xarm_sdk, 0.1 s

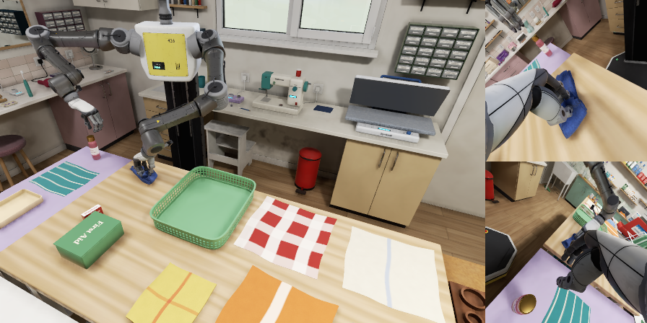R 438 -303 1032, 0 1 -100, 27 96 1, 37, tips 14 24 134, 25 77 135, 7 78 135, -11 78 131. L 598 2 889, 2 3 -100, 52 86 3, 4, tips 18 -44 131, 24 -63 134, 7 -65 133, -11 -64 132. Base. Camera 1617 494 1658, -83 -5 -55, -7 100 2
right.set_servo_cartesian([437.6, -302.6, 1031.9, 179.6, 0.0, 164.6])
right.set_gripper_position(306)
right.move_thumb(14.2, 23.9, 134.3)
right.move_index(24.7, 77.2, 135.1)
right.move_middle(6.7, 77.7, 135.5)
right.move_ring(-11.3, 78.0, 131.4)
left.set_servo_cartesian([598.0, 1.6, 888.9, 178.2, 0.0, 149.0])
left.set_gripper_position(31)
left.move_thumb(17.8, -44.1, 131.1)
left.move_index(24.4, -63.3, 133.6)
left.move_middle(6.6, -64.9, 133.5)
left.move_ring(-11.2, -63.6, 131.6)
base.move(0.0, 0.0, 0.0)

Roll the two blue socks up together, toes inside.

right.set_servo_cartesian([437.7, -302.7, 1031.8, 179.6, 0.0, 164.6])
right.set_gripper_position(307)
right.move_thumb(13.8, 23.8, 134.3)
right.move_index(24.7, 77.3, 135.1)
right.move_middle(6.7, 77.7, 135.4)
left.set_servo_cartesian([598.1, 2.3, 888.8, 178.2, 0.0, 149.0])
left.set_gripper_position(0)
left.move_thumb(17.3, -50.1, 129.0)
left.move_index(23.4, -58.9, 132.5)
left.move_middle(6.6, -62.7, 133.6)
left.move_ring(-11.2, -62.0, 131.6)
base.move(-0.1, 0.0, 0.0)
